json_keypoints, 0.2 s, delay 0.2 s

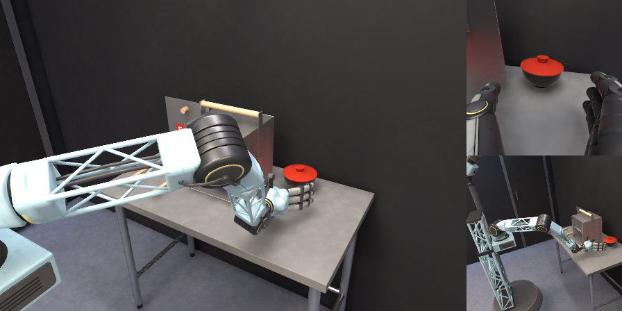R 970 -262 821, 99 1 -17, 2 -100 4, 152, tips 0 -90 176, 30 88 178, 0 89 178, -30 89 178. Base. Camera -97 -707 1561, 75 47 -46, 52 -85 -2
{"arm": {"points": [851.8, -263.4, 841.1, 968.8, -176.3, 817.3, 971.5, -348.4, 824.8], "thumb": [0.0, -90.5, 175.8], "index": [30.3, 88.4, 178.0], "middle": [0.0, 88.7, 178.0], "ring": [-30.3, 88.5, 178.1]}, "base": [0.0, 0.0, 0.000]}

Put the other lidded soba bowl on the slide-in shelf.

{"arm": {"points": [889.8, -261.7, 826.1, 1006.5, -173.6, 804.6, 1009.6, -345.9, 806.2], "thumb": [0.0, -90.6, 175.9], "index": [30.3, 87.7, 178.3], "middle": [0.0, 88.0, 178.3], "ring": [-30.3, 87.6, 178.1]}, "base": [0.1, 0.0, 0.000]}
